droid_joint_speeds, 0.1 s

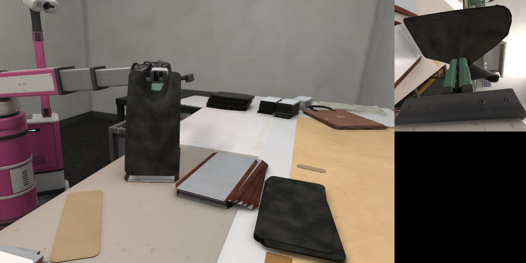R joints -48 97 132 133 -75 -74 -11, 633 525 223, 89 -40 -21, 19 -8 98, 3. Camera 1484 242 377, -86 43 -29, 44 90 4

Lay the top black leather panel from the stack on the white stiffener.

[0.02, -0.04, -0.002, -0.002, -0.01, 0.03, 0.04, 1.00]
